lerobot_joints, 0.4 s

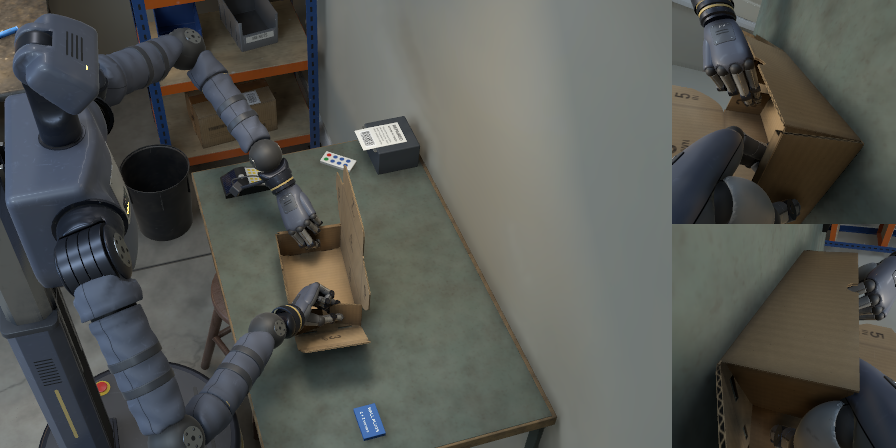R joints 16 49 -55 112 3 -21 -25, 502 -141 35, 83 -7 -55, 9 100 0, 0, tips 12 39 124, 21 53 125, 5 51 125, -10 43 56, -22 42 51. L joints 70 45 -106 104 58 -17 -32, 502 77 41, 51 -8 -86, 10 99 -4, 4, tips 15 -40 124, 22 -60 123, 6 -59 123, -10 -44 55, -22 -41 50. Torso joints 740. Base. Camera 221 -1229 1543, 17 66 -74, 97 -25 0
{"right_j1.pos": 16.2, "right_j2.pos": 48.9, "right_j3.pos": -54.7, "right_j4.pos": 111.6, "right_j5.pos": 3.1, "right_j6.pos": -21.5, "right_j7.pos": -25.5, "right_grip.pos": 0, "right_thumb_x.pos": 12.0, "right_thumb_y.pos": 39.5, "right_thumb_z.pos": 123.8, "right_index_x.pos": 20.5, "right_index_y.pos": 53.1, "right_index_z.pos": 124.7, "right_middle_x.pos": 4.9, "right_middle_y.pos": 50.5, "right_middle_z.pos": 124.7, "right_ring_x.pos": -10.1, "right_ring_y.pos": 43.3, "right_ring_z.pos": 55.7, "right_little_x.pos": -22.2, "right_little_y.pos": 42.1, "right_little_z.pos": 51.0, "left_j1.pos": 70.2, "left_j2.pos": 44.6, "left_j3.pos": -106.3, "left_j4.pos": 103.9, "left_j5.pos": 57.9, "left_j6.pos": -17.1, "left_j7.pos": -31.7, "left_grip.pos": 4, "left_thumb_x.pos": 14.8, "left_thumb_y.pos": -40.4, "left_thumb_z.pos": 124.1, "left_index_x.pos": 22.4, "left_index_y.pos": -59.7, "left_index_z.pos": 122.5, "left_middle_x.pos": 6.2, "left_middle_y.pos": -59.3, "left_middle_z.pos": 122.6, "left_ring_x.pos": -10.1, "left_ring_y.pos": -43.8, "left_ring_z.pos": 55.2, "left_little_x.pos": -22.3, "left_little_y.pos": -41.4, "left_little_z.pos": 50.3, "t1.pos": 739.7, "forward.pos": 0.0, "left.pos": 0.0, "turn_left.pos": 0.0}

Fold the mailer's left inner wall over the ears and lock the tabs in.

{"right_j1.pos": 16.2, "right_j2.pos": 48.3, "right_j3.pos": -54.9, "right_j4.pos": 109.8, "right_j5.pos": 2.8, "right_j6.pos": -20.3, "right_j7.pos": -25.7, "right_grip.pos": 0, "right_thumb_x.pos": 13.0, "right_thumb_y.pos": 67.5, "right_thumb_z.pos": 110.8, "right_index_x.pos": 19.8, "right_index_y.pos": 39.5, "right_index_z.pos": 118.4, "right_middle_x.pos": 5.0, "right_middle_y.pos": 35.8, "right_middle_z.pos": 116.0, "right_ring_x.pos": -10.3, "right_ring_y.pos": 43.6, "right_ring_z.pos": 55.5, "right_little_x.pos": -21.7, "right_little_y.pos": 41.7, "right_little_z.pos": 51.0, "left_j1.pos": 70.3, "left_j2.pos": 42.3, "left_j3.pos": -110.2, "left_j4.pos": 99.6, "left_j5.pos": 61.6, "left_j6.pos": -12.6, "left_j7.pos": -34.9, "left_grip.pos": 0, "left_thumb_x.pos": 19.0, "left_thumb_y.pos": -72.4, "left_thumb_z.pos": 107.1, "left_index_x.pos": 21.8, "left_index_y.pos": -55.0, "left_index_z.pos": 121.0, "left_middle_x.pos": 5.5, "left_middle_y.pos": -50.8, "left_middle_z.pos": 118.5, "left_ring_x.pos": -10.2, "left_ring_y.pos": -43.3, "left_ring_z.pos": 55.7, "left_little_x.pos": -21.7, "left_little_y.pos": -41.5, "left_little_z.pos": 51.1, "t1.pos": 737.9, "forward.pos": -0.1, "left.pos": 0.0, "turn_left.pos": 0.0}
